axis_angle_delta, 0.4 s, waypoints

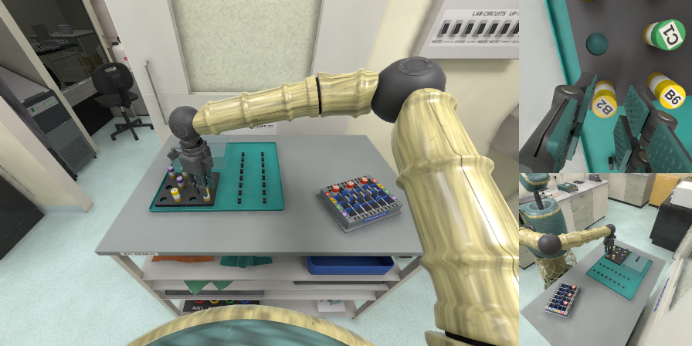R 555 286 81, 0 0 -100, 97 -25 0, 29. Head 11 42. Camera 133 15 554, 73 14 -66, 19 -98 0

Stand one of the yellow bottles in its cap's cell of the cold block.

position: 0.0 0.0 -0.8; rotation: 0.35 -0.93 -0.11 0.1
head: 0.1 0.0
